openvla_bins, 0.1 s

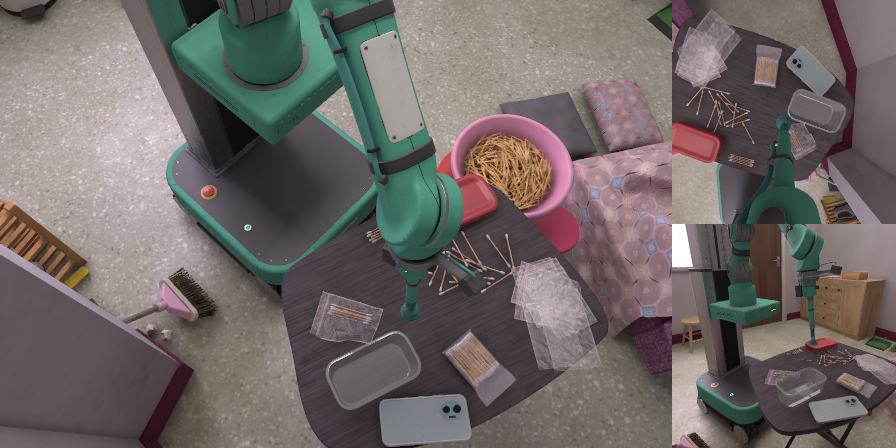R 123 146 856, 9 53 84, -56 73 -40, 40. Camera 1584, 0 -42 -91

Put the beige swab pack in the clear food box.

144 137 132 131 125 129 255
